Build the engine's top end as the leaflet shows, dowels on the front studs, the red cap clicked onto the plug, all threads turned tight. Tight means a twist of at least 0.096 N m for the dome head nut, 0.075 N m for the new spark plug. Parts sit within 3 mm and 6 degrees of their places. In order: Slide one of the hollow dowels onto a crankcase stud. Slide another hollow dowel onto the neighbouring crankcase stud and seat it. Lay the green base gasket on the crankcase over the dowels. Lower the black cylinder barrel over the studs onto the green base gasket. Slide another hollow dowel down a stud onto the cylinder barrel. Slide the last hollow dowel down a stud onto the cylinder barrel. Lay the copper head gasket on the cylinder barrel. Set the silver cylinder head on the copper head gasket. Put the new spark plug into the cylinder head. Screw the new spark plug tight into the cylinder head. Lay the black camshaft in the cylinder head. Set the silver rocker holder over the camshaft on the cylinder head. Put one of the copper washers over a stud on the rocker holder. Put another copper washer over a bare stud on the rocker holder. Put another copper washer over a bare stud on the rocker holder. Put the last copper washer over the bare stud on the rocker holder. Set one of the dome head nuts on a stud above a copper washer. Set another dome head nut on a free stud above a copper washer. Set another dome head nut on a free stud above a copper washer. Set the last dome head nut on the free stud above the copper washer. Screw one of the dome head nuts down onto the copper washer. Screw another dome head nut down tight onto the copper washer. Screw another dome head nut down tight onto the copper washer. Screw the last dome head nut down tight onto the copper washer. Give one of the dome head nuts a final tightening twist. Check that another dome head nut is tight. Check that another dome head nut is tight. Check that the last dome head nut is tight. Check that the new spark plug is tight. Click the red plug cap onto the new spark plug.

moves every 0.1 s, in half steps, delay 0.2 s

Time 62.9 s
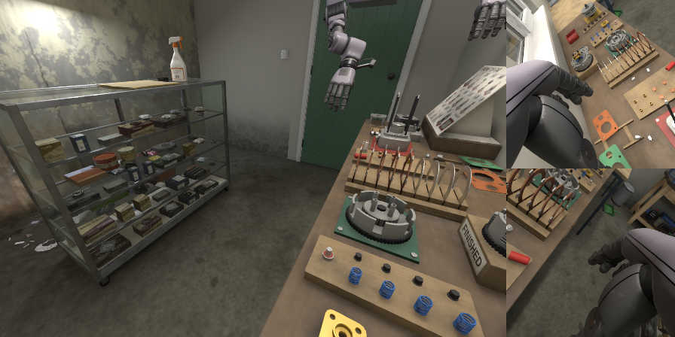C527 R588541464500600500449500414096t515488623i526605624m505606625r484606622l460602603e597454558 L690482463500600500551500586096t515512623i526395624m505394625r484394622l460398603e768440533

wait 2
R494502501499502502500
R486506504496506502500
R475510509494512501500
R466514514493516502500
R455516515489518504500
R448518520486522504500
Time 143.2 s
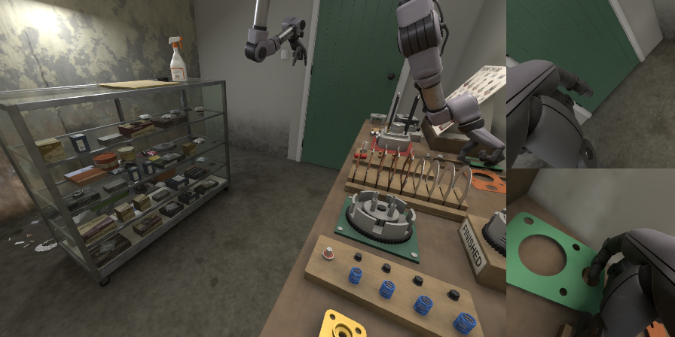C527 R699584419495599489584498446019t515523608i523570610m505543574r489540566l473537560e618486427 L572507621500600500428500430071t515512623i526396624m505456575r489460566l473462560e503492551

Rt500501500i500495500
Rt500501500i500495500
Rt500498500i500499500
Rt500502499i500497498m500500499r500500499l500500499
Rt501505498i500495497m500500497r500500497l500500498
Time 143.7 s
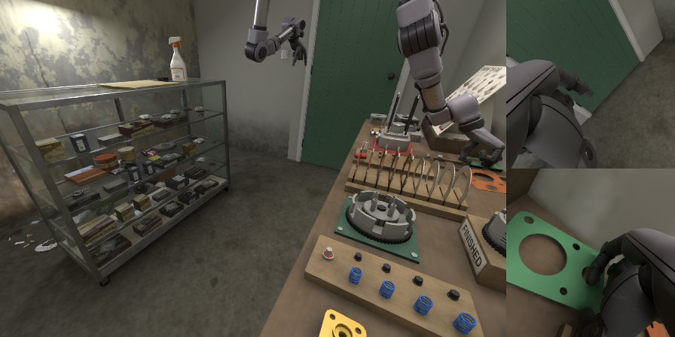C527 R699584419495599489584498446014t515524609i522564611m505543574r489540566l473537560e618486427 L572507621500600500428500430071t515512623i526396624m505456575r489460566l473462560e503492551

Rt501506498i500494497l500500497
R500498500m500500497r500500497
R500494500t500507498i499492497m500500497r500500497l500500497
R500490500m500500497r500500497
R500488500m500500497r500500497l500500498
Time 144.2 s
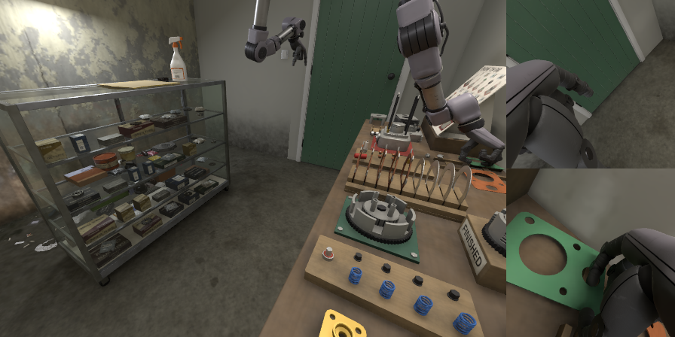C527 R699584419495599489584498446014t516525609i522564610m505543571r489540563l473537557e618486427 L572507621500600500428500430071t515512623i526396624m505456575r489460566l473462560e503492551

R500486500t501507497m500500497r500500497l500501498
R500484500
R500480497m500500497r500501497l500501498
R502476499
R500478500
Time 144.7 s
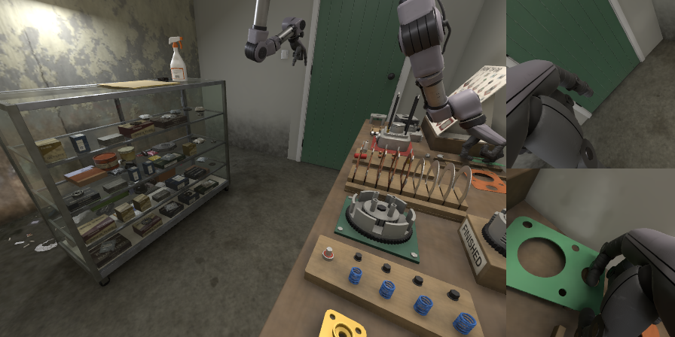C527 R699581419495599489584498445014t515525609i522564610m505543566r489540559l473538554e616485424 L572507621500600500428500430071t515512623i526396624m505456575r489460566l473462560e503492551

R498482501m500501498r500501499l500501499
R500490500
hold
Rm500501499r500501500l500501499
hold
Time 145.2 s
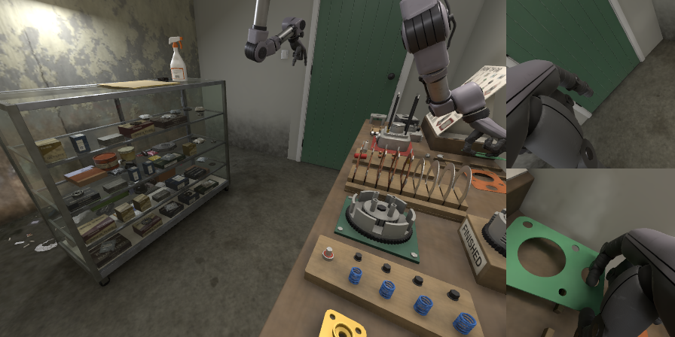C527 R699576419495599489584498446015t515525609i522564611m505544563r488542556l472539552e615483419 L572507621500600500428500430071t515512623i526396624m505456575r489460566l473462560e503492551

R500498500
R496492501501498502500
R490484503504496505500
R480472507506492510500
R469458513509486516500
R457440518512482521500
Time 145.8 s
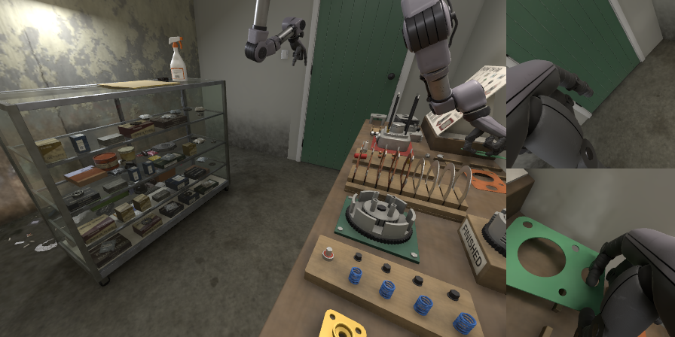C527 R698573419493599491585501447015t515525609i522564611m505545562r488543556l472540551e613481414 L572507621500600500428500430071t515512623i526396624m505456575r489460566l473462560e503492551

R450428521516478525500
R445420525516474528500
R449418535516470528500
R471426559513464518500
R500436581508458506500
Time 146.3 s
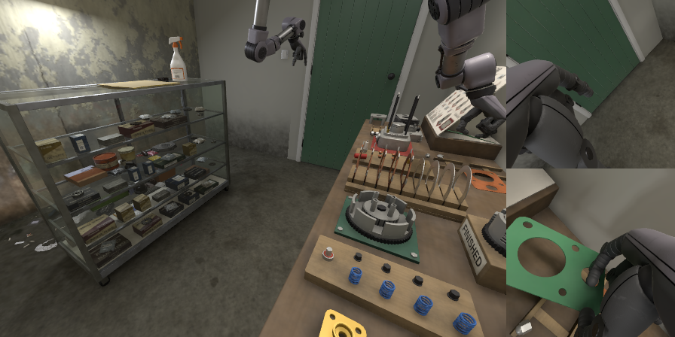C527 R686557424476597499591522464015t515525609i522564611m505545562r488543556l472540551e613465395 L572507621500600500428500430071t515512623i526396624m505456575r489460566l473462560e503492551

R514440593507454499500
R519440594506452498500
R519440591506452498500
R519440594507452496500
R518442592507454496500
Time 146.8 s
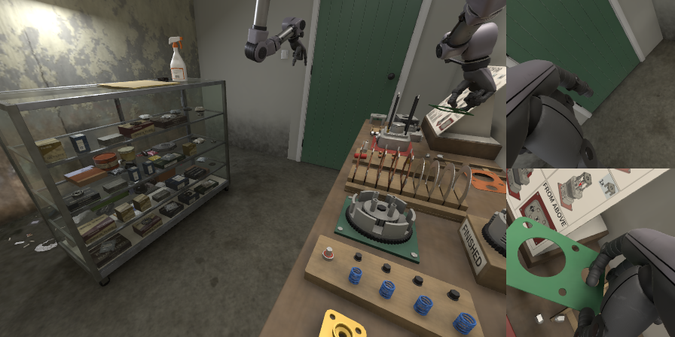C527 R685537448472596493595529508015t515525609i522564611m505545562r488543556l472540551e624455391 L572507621500600500428500430071t515512623i526396624m505456575r489460566l473462560e503492551

R517444591507454496500
R519442591507452496500
R518440592505452496500
R517442591505452496500
R514446588507452496500
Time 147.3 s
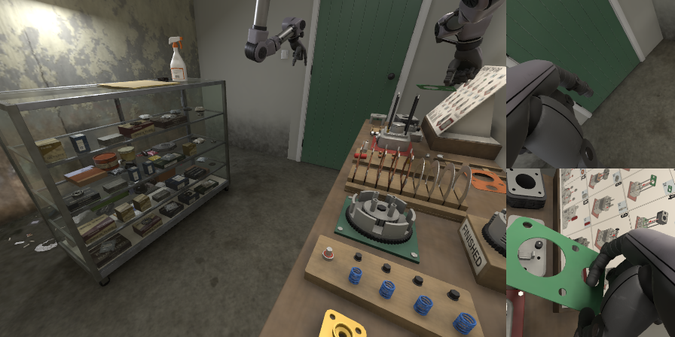C527 R690523470478597489585524547015t515525609i522564611m505545562r488543556l472540551e629462399 L572507621500600500428500430071t515512623i526396624m505456575r489460566l473462560e503492551

R501470557509448498500
R483498520508446501500
R471516496508442504500
R468522490510440502500
R467524489510440502500
